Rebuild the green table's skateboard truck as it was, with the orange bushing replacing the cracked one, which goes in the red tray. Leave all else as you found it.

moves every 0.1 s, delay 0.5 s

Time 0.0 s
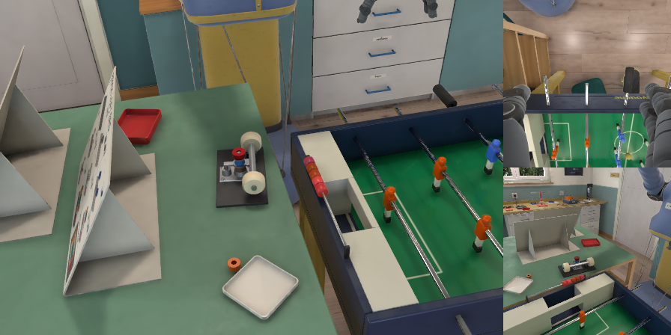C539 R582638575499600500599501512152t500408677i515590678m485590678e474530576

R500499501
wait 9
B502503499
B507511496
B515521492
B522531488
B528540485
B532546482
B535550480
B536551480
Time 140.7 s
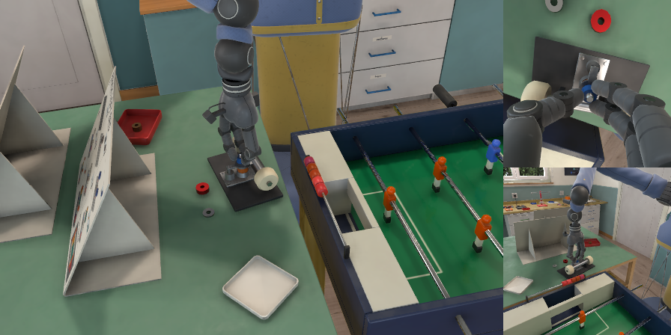C539 R479683490498600503448496585008t500484676i515515678m485514677e401548547

R501502501
R501503501
hold
R501504501
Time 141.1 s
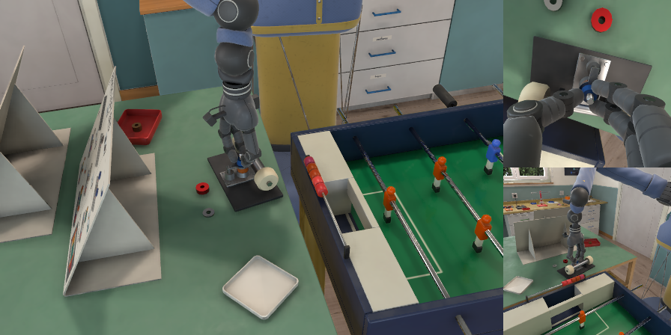C539 R479684490498600503448496585008t500484676i515515678m485514677e401549546

R501505501
R501499501
hold
hold
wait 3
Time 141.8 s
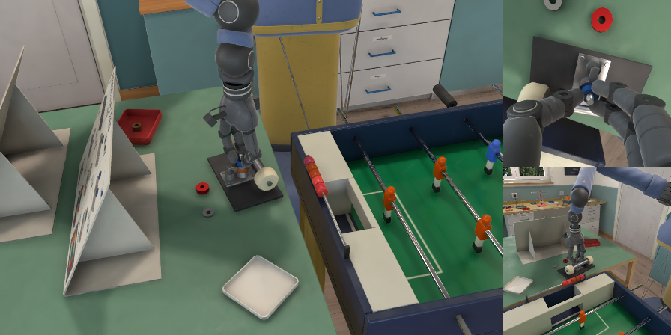C539 R479684490498600503448496585008t500484676i515515677m485514677e402549546

Rt500509496i500492497m500493497
Rt500503499i500498499m500498499
Rt500499500i500501500m500501500
R501499501500499500500t500498500i500502500m500502500
Rt500497500i500503500m500503500
R501498501t500496500i500504500m500505500
R501492501t500489500i500511500m500512500
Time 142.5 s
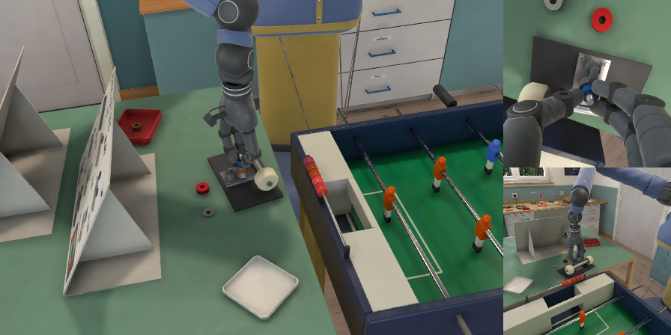C539 R479684490498600503448497585009t500484676i515516678m485515677e401549546

R501484501499501500500i500511500
R501477502t500494501i500506501m500506501
R500474501499500500500
R496478494499500500500
R490487487499500499500
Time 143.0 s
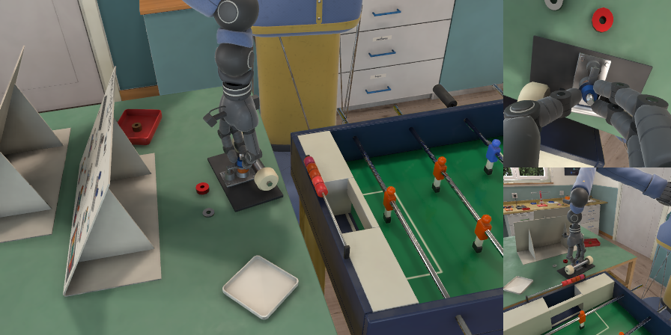C539 R479684490498600503447496585018t500479676i515520678m485519677e401549546

R483499478499500499500e496503501
R478507472
R478513470
R481516473499500500500
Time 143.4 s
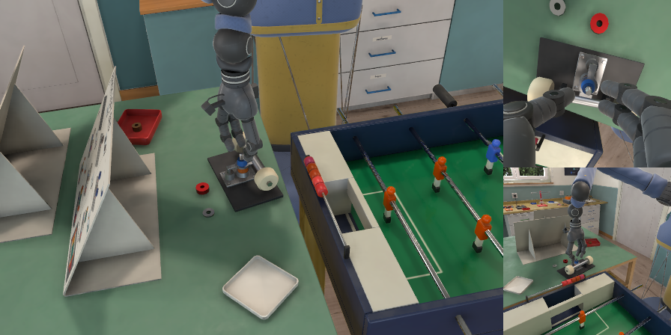C539 R479674490499600501448498585034t500471677i515528678m485528678e399544550

R486514482e496520494
R492509490e493523495
R497504497e495518496
R500500500
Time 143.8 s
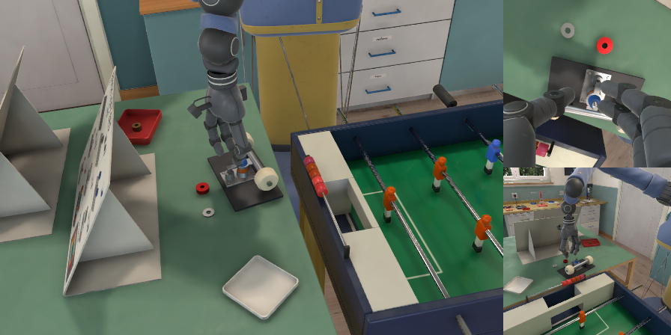C539 R471675479500600501448499585034t500471677i515528678m485527678e399547549

hold
hold
hold
Rt500499500m500501500
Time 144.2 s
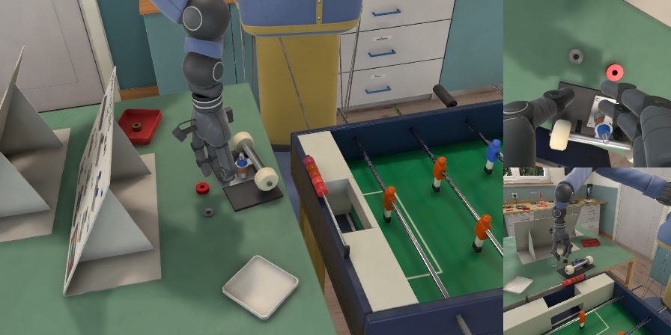C539 R465681472500600501448500585034t500471677i515528678m485527678e397554547

Rt500491503i500509502m500509502
Rt500474506i500529505m500529505
Rt500451503i500543503m500543503
Rt500449497i500551497m500551497
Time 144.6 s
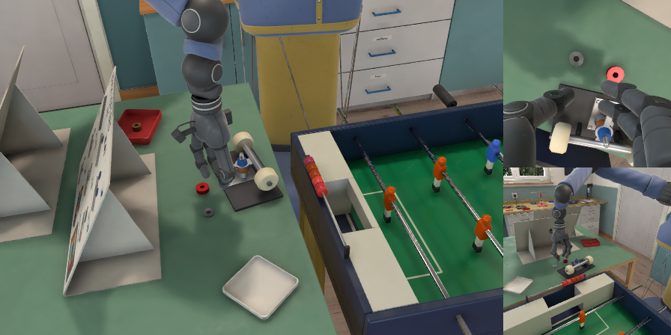C539 R465681472500600500448500585034t500471677i515528678m485527678e397554547

hold
Rt500484495i500519495m500519495
Rt500494498
Rt500497499
Rt500503499i500496500m500496500
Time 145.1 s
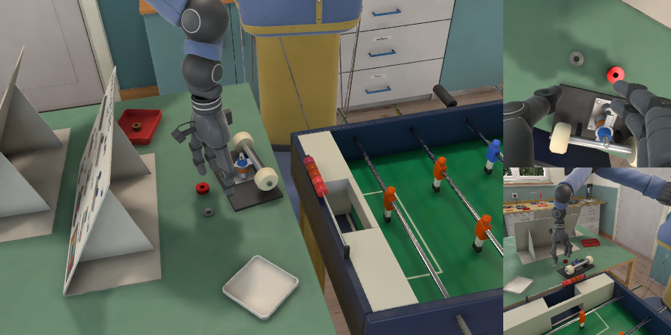C539 R465681472500600500448500585107t500433683i515563684m485563683e397554547

R500499500t500512500i500488500m500488500
R500499500500499500500i500488500m500488500
R500500499500498500500t500510499i500489499m500489499
R500500498500497501500t500507500i500489500m500489500
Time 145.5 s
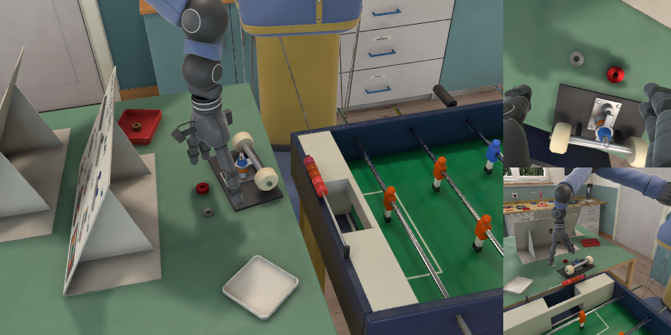C539 R465681471500600500448500585152t500408677i515590678m485590678e397554547

R499500498500497501500t500506500i500489500m500488500
R499500497500496500500t500506500i500488500m500488500
R498500497499495500500t500507500i500489500m500488500
R498500497499494500500t500508500i500488500m500488500
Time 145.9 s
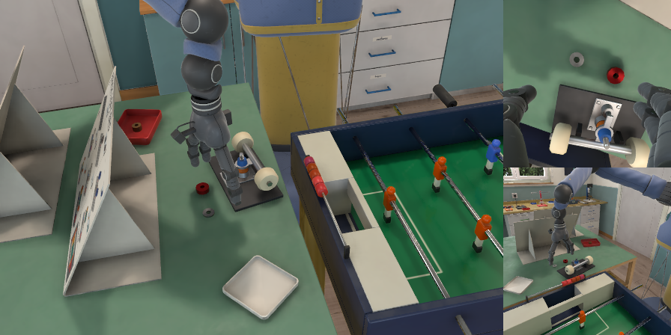C539 R465681471500600500447500585135t500420677i515577678m485577678e397554547

R498500497500494500500t500508499i500488500m500488500
R498501496500493500500t500509500i500488500m500488498
R498501495500493500500t500509499i500488493m500488492
R498501496500493500500t500510500i500488488m500488487
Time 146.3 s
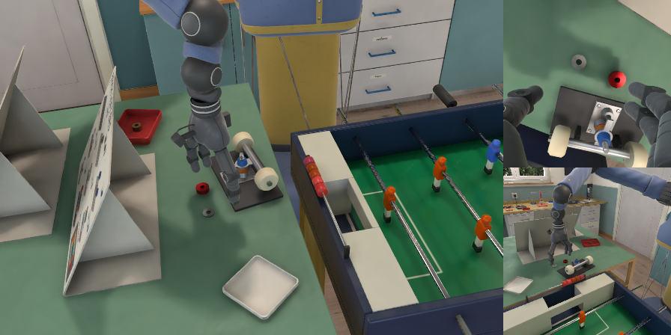C539 R464682469500600500442500582112t500428677i515563678m485563678e398554546

R499501496500493500500t500510500i500488484m500488485
R499501496500493500500t500510498i500489488m500489490
R498501496499493500500t500512491i500491494m500491495
R498502496499492501500t500512486i500497498m500498499e500508497
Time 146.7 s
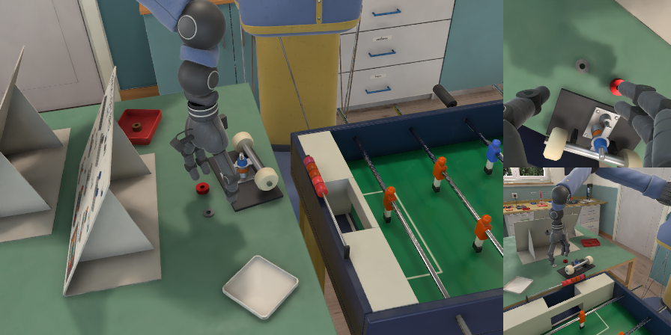C539 R463683467500600500434500575087t500439677i515548678m485547677e399554546

R498502496500492501500t500512486i500497500m500497500e500512496
R498502496500493500500t500510491e499513496
R498502497500493500500t500508496i500498500
R499501497500493500500t500496504i500498499m500498499
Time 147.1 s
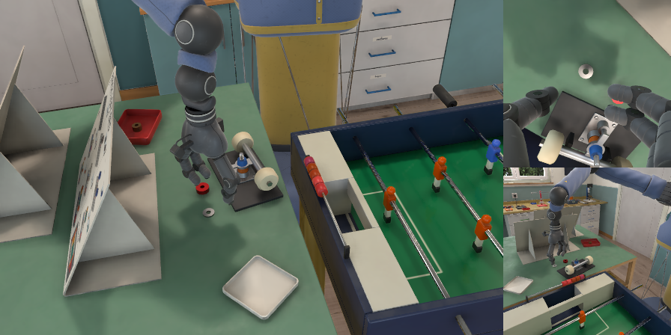C539 R462684465500600500427500568058t500452675i515532661m485531661e399555545

R499502497500494500500t500498503i500496499m500496499
R499502497500495500500t500500498i500499500m500501500
R499502497499495500500i500501500m500501500
R499502498499496500500
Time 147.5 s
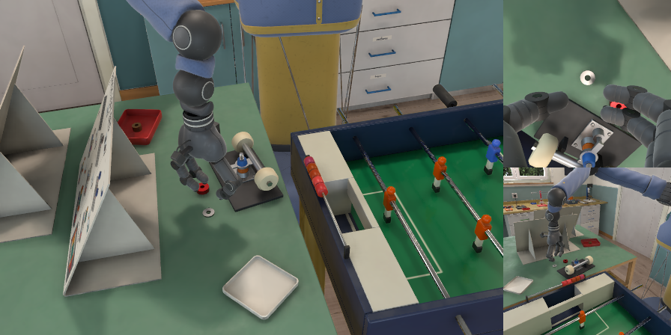C539 R461686463500600500419500559038t500467659i515528660m485528660e399558544

R500501499500497500500t500503499
R501501500500497500500t500503500
R501501500
R500500501500499501500
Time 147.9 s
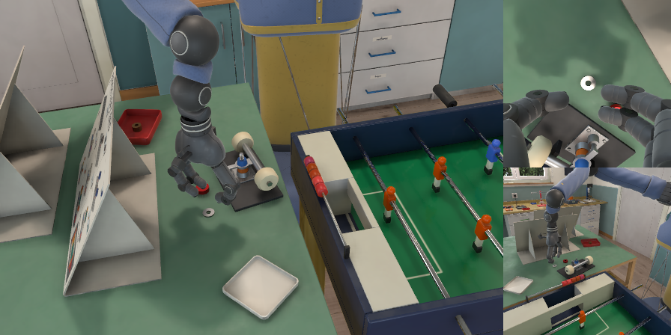C539 R460687461500600500414500552037t500467660i515526660m485526660e400558544

R500499501
hold
hold
R501506501
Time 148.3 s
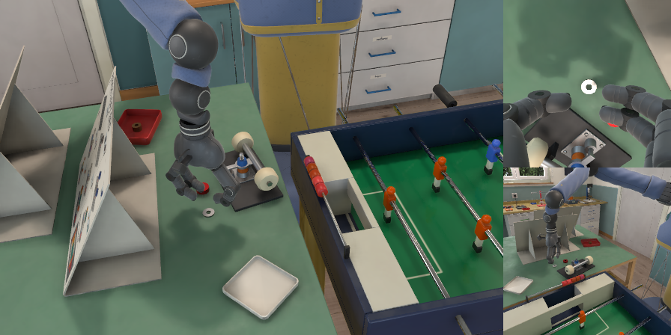C539 R460689461500600500412500547035t500470658i515528660m485527660e400559543

R501513501
R500518501
R500519501e497521496
R501515501e494524497
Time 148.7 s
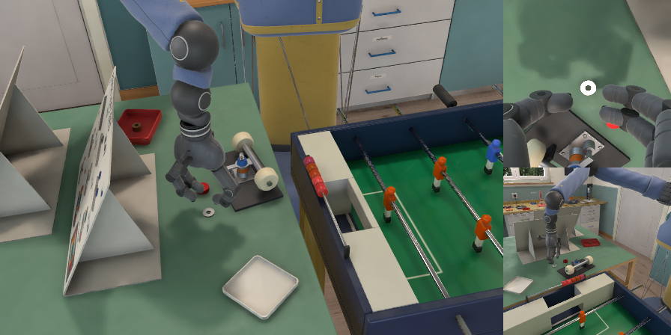C539 R459689461499600500412499547034t500471658i515528660m485527660e401559543

R500510501e495520498
R501503500
hold
hold
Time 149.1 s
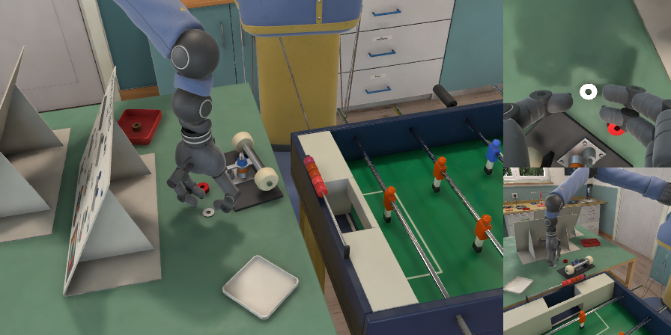C539 R459695461499600500412499547034t500471658i515528660m485527660e401564542

R501498501
hold
R501499501
R502500501
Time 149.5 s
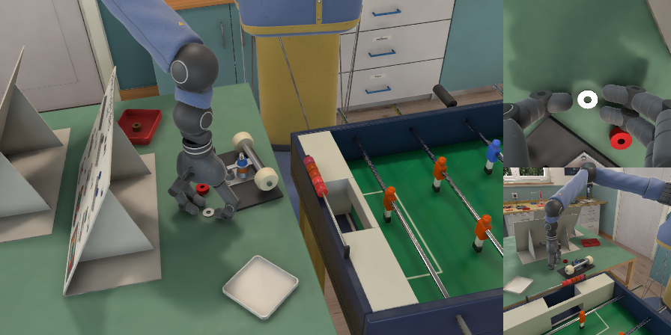C539 R459700461500600500412499547034t500471658i515528660m485527660e399569541

R502500501
R501500501
R501500501
R501500501
R501498501
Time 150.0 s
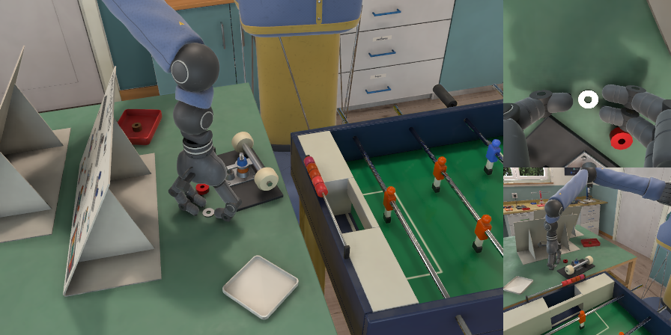C539 R459700461499600500412499547034t500471658i515528660m485527660e399569541

hold
hold
hold
hold
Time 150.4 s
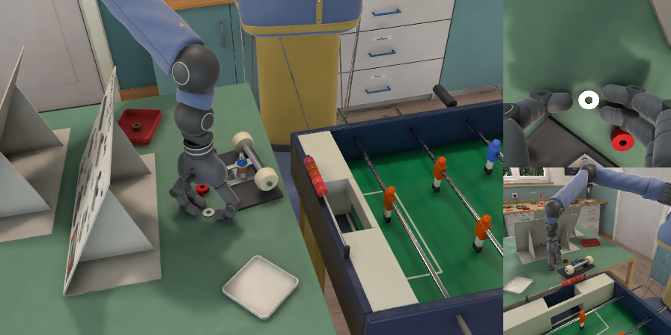C539 R459700461499600500412499547034t500471658i515528660m485527660e400569541

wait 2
Rt500505500i500496500m500496500
hold
Ri500496500m500496500
Rt500503500i500496500m500496500
Ri500496500m500496500
Rt500503500i500496500m500496500
Rt500503500i500496501m500496501
Rt500504500i500496501m500496501
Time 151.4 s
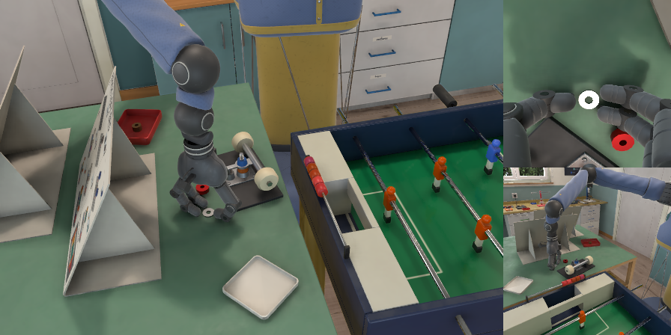C539 R459700461499600500412499547025t500475659i515523660m485523660e399569541

Rt500504500i500495500m500495500
Rt500504500i500495500m500495500
Rt500500499i500499499m500499499
Rt500502498i500497498m500497498
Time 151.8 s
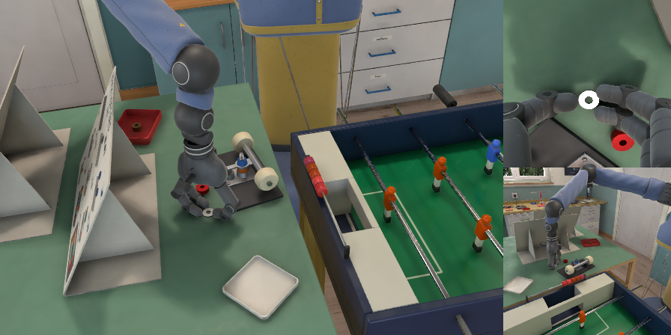C539 R459700461499600500412499547018t500478659i515519660m485519660e399569541

hold
Rt500504498i500496498m500496498
hold
hold
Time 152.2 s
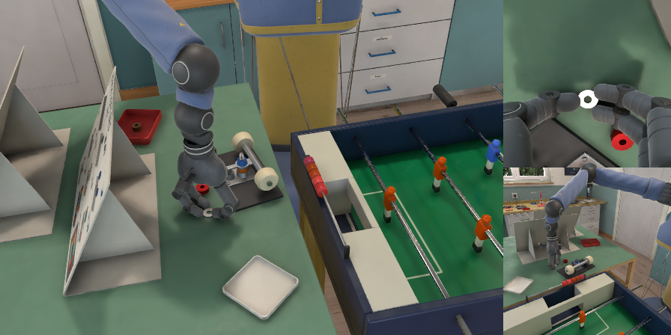C539 R459700461499600500412499547015t500480659i515517661m485517661e399569541

R501495501
R501491501
R501487501499499499500
R501484503
R504478507500497500500
R508471512501495501500
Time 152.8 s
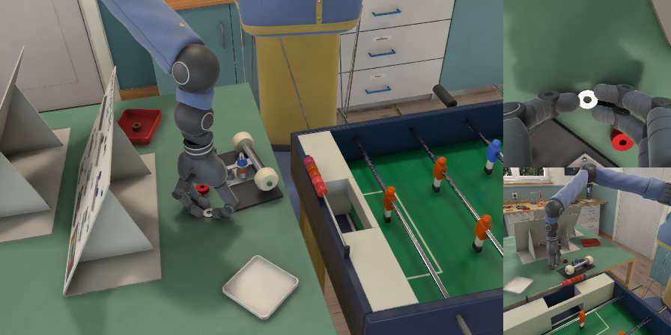C539 R459699461499600500412499547015t500480659i515517660m485517660e399569541

R514467520500493500500
R519469529500492500500
R522473534500492500500
R525478536501491500500e498484507
